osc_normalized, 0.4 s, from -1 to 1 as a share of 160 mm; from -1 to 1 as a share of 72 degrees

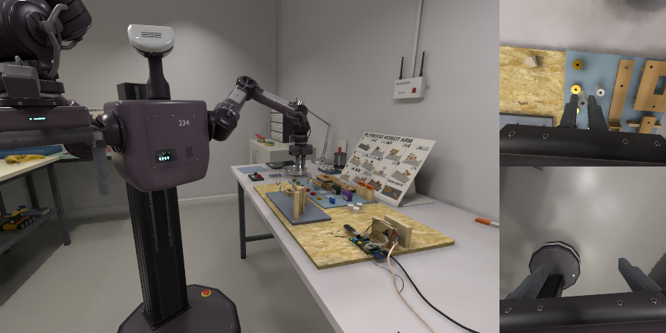R 425 -323 298, 0 0 -100, 0 -100 0, 110. L 121 675 102, 0 1 -100, 49 87 1, 15. Base. Camera 847 -339 410, -72 66 -23, 68 73 -3

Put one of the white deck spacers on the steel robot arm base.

[0.000, 0.000, 0.000, 0.000, 0.000, 0.000, -1.00, 0.221, -0.544, 0.072, 0.000, 0.000, 0.000, 0.99, 0.000, 0.000, 0.000]
